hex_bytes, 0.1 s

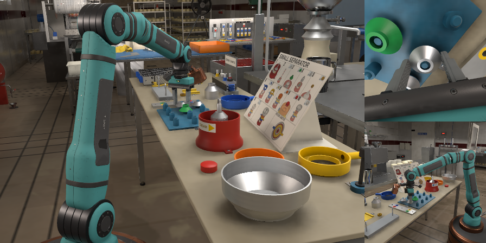R -15 417 1608, 0 100 0, -85 0 53, 57. Camera 445, -1 30 95, 100 3 0

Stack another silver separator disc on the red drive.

84D7A7736800800800866
